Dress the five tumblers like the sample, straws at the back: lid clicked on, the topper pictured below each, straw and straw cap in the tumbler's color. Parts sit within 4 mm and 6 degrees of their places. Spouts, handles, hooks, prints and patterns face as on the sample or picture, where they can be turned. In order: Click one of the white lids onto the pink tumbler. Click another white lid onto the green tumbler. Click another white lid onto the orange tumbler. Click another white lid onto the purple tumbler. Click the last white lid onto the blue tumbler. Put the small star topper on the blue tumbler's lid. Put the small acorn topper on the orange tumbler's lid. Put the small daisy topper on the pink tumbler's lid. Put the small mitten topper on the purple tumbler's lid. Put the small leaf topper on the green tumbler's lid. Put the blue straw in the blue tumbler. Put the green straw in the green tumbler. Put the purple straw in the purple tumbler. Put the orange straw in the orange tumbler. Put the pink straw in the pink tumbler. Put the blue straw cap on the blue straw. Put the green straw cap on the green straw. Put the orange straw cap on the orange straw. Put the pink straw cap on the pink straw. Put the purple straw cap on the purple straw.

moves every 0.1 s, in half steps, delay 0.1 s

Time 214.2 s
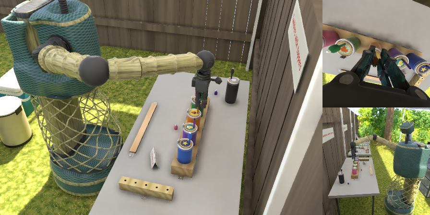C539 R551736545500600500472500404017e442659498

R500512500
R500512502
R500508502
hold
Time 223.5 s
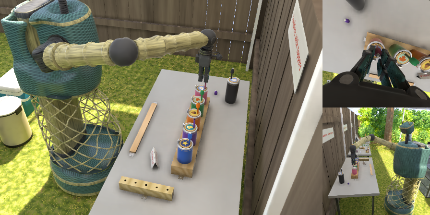C539 R560736600500600500472500404017e466656527

R500512500
R500510500
hold
hold
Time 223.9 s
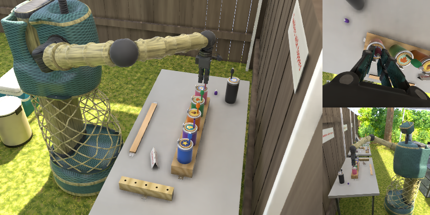C539 R560737600501600500472500404017e467657527

R500504500
R500502500500500500518
R500500500
hold
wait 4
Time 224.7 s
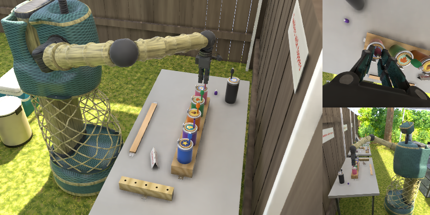C539 R560738600501600500472500404027e467657527

hold
hold
hold
R500490500
R500480500
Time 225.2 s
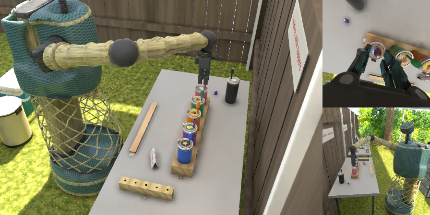C539 R560737600501600500472500404036e467657527

R502464504
R506452510
R515448527
R525454545
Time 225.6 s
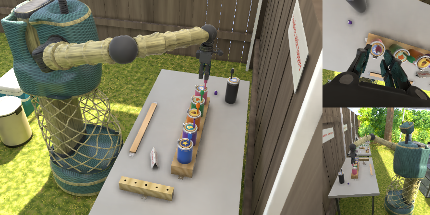C539 R561729601501600500472501404036e466654528

R540472567
R549496584
R555524590e551518594
R553546588
